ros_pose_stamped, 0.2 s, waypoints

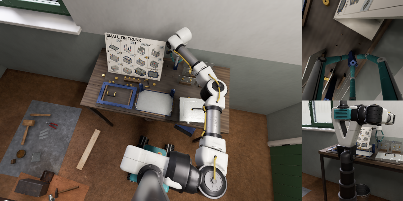R 743 30 102, 10 1 -100, 99 6 10, 32, tips 0 -22 200, 19 11 199, -19 11 199. Base. Camera 45 13 1050, 34 11 -93, 29 -96 0
pose: {position: {x: 0.7433, y: 0.0298, z: 0.1024}, orientation: {x: 0.686, y: 0.726, z: 0.036, w: 0.034}}
gripper: {position: 0.0321}
thumb: {thumb_x: 0.0000, thumb_y: -0.0224, thumb_z: 0.1996}
index: {index_x: 0.0195, index_y: 0.0113, index_z: 0.1994}
middle: {middle_x: -0.0194, middle_y: 0.0113, middle_z: 0.1992}
base: {forward: 0.0000, left: 0.0000, turn_left: 0.000}

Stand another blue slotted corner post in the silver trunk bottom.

pose: {position: {x: 0.7437, y: 0.0307, z: 0.0653}, orientation: {x: 0.687, y: 0.725, z: 0.037, w: 0.034}}
gripper: {position: 0.0320}
thumb: {thumb_x: 0.0000, thumb_y: -0.0224, thumb_z: 0.1995}
index: {index_x: 0.0196, index_y: 0.0120, index_z: 0.1993}
middle: {middle_x: -0.0196, middle_y: 0.0118, middle_z: 0.1992}
